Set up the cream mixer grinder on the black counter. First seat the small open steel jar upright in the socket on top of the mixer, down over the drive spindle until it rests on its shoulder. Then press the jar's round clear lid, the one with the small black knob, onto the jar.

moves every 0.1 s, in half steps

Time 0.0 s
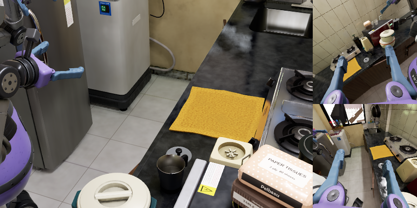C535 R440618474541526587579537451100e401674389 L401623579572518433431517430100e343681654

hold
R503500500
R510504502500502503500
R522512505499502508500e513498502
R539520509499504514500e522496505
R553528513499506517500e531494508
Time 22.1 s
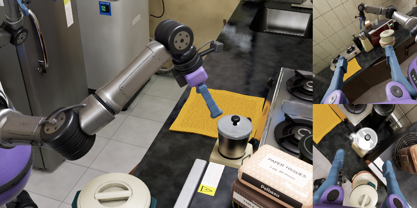C535 R532646464543590510523500403100e449640425 L401623579572518433431517430100e343681654

hold
R500500500
hold
hold
R500500500
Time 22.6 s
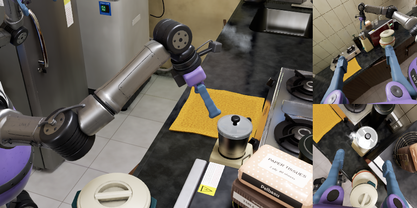C535 R531646464542590510523500403100e449639425 L401623579572518433431517430100e343681654

hold
hold
hold
hold
hold
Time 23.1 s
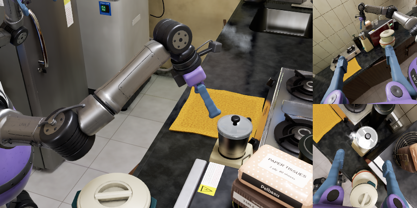C535 R531646464542590510523500403100e449639425 L401623579572518433431517430100e343681654

done
